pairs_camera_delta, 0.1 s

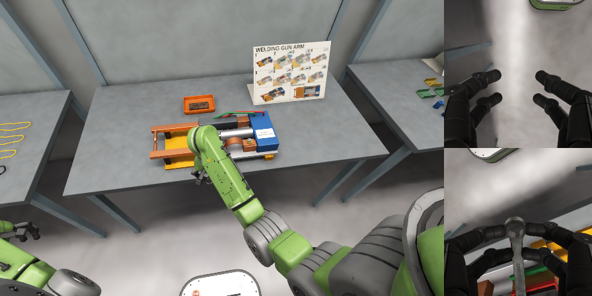R -46 111 815, 3 54 84, -96 -22 17, 19, tips 17 -20 130, 18 15 130, -18 12 130, -18 -14 130. L -566 290 605, 0 58 81, 16 80 -57, 45, tips 19 31 146, 18 -31 146, -18 -31 147, -18 31 146. Base. Head -9 54. Camera 826, 0 -58 -81

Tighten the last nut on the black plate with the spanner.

R: position x=-10 y=-3 z=+2 rotation rx=-0.1 ry=+1.2 rz=+1.5 grip=-15 thumb thumb_x=+2 thumb_y=+20 thumb_z=-12 index index_x=+1 index_y=-25 index_z=-20 middle middle_x=+1 middle_y=-22 middle_z=-15 ring ring_x=+1 ring_y=+24 ring_z=-16 | L: position x=-1 y=+0 z=+1 rotation rx=+0.0 ry=+0.1 rz=+0.0 grip=+1 index index_x=+0 index_y=-1 index_z=+0 middle middle_x=+0 middle_y=-1 middle_z=+0 ring ring_x=+0 ring_y=+0 ring_z=+0 | base forward=+0 left=+0 turn_left=+0.0
